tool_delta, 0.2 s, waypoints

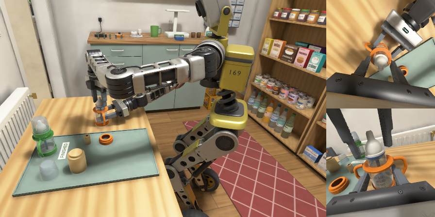R -270 507 818, -87 18 -47, -47 0 88, 59. L -271 437 819, 1 100 0, 80 -1 -60, 56. Base. Camera 1279, 3 49 87, 100 -6 0

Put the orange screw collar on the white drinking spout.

R500500500500500500483 L499501485 B500500500
